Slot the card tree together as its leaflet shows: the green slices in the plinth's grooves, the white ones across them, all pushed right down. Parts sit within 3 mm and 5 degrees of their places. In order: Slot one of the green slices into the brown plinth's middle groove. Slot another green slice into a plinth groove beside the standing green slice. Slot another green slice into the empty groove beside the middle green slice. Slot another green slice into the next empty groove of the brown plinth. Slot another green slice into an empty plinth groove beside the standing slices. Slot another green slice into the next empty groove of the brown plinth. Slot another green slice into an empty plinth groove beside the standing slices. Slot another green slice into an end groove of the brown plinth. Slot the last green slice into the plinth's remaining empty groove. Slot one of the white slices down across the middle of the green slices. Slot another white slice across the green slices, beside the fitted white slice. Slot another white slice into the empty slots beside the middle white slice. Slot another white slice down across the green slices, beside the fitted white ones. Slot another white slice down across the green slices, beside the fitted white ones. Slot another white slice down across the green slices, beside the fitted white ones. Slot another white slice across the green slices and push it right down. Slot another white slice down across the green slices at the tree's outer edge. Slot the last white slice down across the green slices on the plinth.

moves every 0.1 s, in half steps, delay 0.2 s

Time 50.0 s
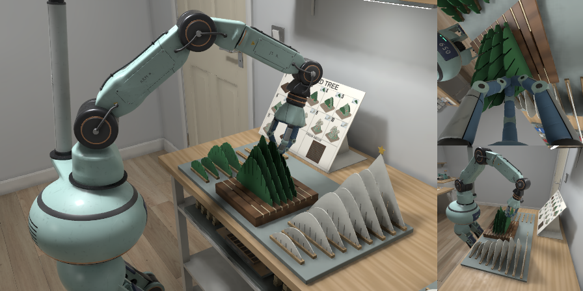C526 R539660561465592481584522450000t500492646i508505645m493502645e483566561

Rt500492501m493507501
Rt500497501m497503501
Rt500501500i501500500
Rt500502500i499500500m501499500
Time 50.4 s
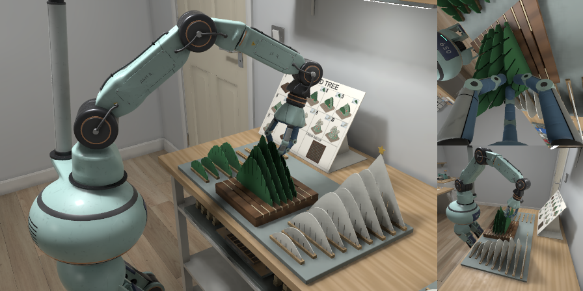C526 R539660561465592481584522450018t500483647i514508646m486509646e483566561

Rm501499500
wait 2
R500494500
R500486500
R500480500
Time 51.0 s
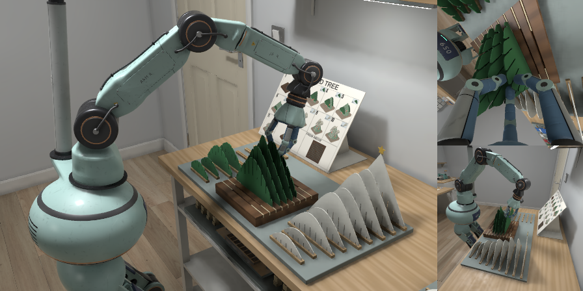C526 R539659561465592481584522450015t500485647i513508646m487508647e483566561

R500476498
R498466510502494498500t500498500i502501500m498501500
R491450531503486495500
R479446555506478493500
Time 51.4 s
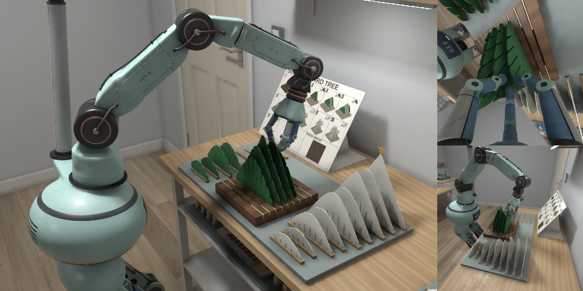C526 R539654562466592481585522452016t500484647i513508646m486508647e481564561

R467456572506470491500
R458470577509466490500
R451484573510466490500
R445498561510466490500
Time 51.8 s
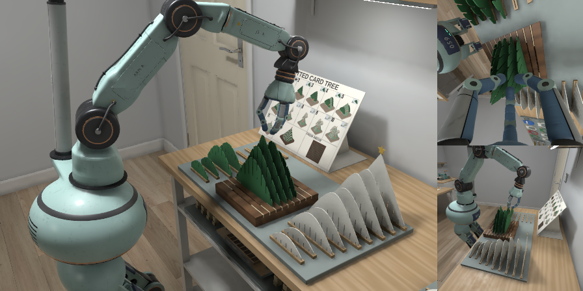C526 R533644576476595479594517472019t500483647i515509646m485509647e470554566

R439506552512466491500
R436512545512466492500
R435518541512466492500
R434522538513466495500
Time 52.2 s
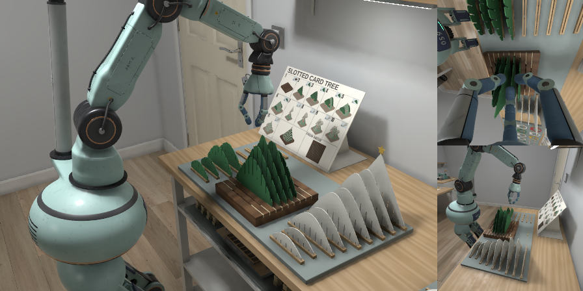C526 R520645588489598482599511499019t500483647i515509646m485509647e457545567

R435526534513466495500
R434532536515466495500
R434538538515466497500
R438546537513468497500
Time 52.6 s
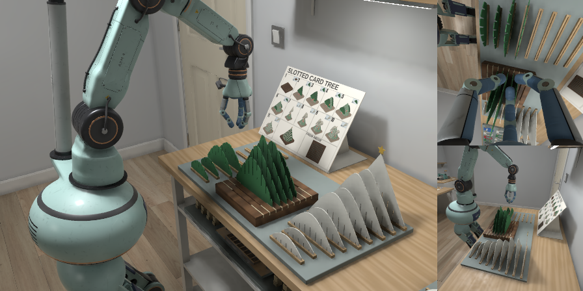C526 R506651597497599490596505526019t500483647i515509646m485509647e447539566

R445556533513470499500
R460556524510476500500
R478550514506484499500
R493532505504492499500
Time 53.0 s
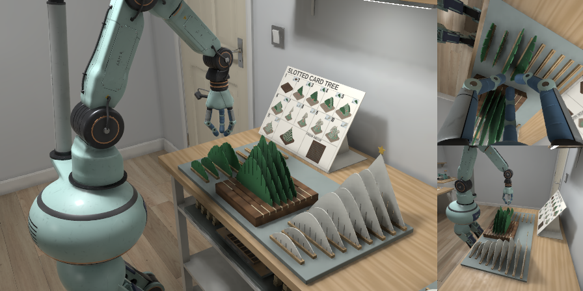C526 R494663604500600498588501547019t500483647i515509646m485509647e445539568

R498514502
hold
hold
R502516500
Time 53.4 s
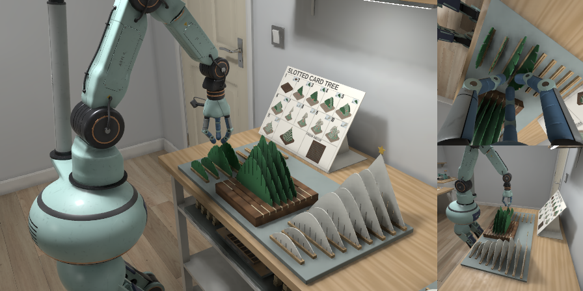C526 R493667605500600500586500550019t500483647i515509646m485509647e447540569

R502532500t500505500i496497500m505497500
R500534500500498500500
R500530500t500505500
R500518500t500505500i496497500m505497500
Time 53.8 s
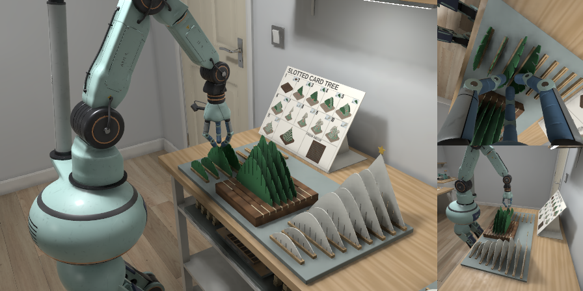C526 R493672605500600500586500551013t500486647i513508647m487507647e450542572

Rt500505500i496498500m505497500
Rt500505500i496498500m505497500
Rt500500499i495497500m501499500
Rt500499499i495497499m500499499
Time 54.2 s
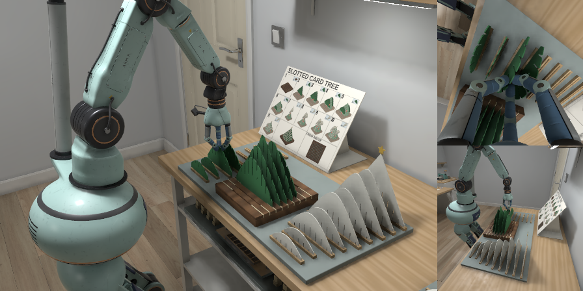C526 R493675605500600500586500551005t500490647i509506647m492505648e451543572

R500498500t500503499i498498499m503497498
R500486500t500507497i495497496m507495496
R498468498t500511496i492495494m512493494
R498450483t500511494i489493492m513492492
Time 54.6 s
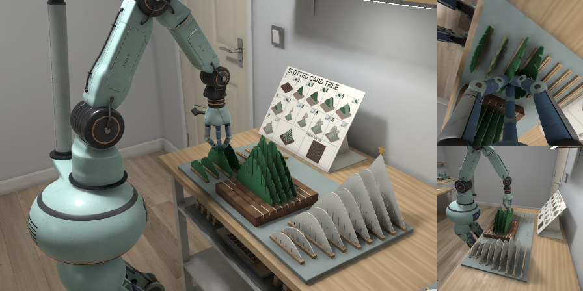C526 R493673605501600500586499551002t500490647i507505647m493505647e450543572

R498438465t500511495
R497440440502500500500t500510495m511492493
R502446420i491494494
R510458410500500498500
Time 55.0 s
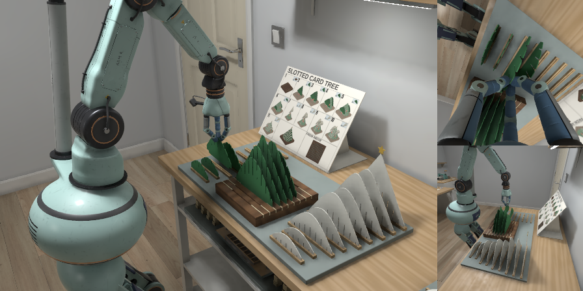C526 R493661598501600501586499551000t500491647i506504646m494504647e442537563

R519470408
R526482405500500498500
R532492405501500496500
R538500404
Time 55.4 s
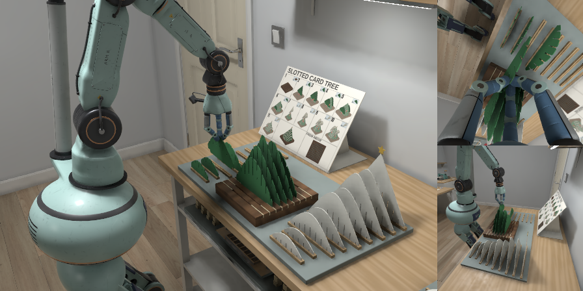C526 R496654578502600503586497551000t500491647i506505646m494504647e435533555

R543508409500502498500
R546518416500500498500
R546526422500500498500
R541530438
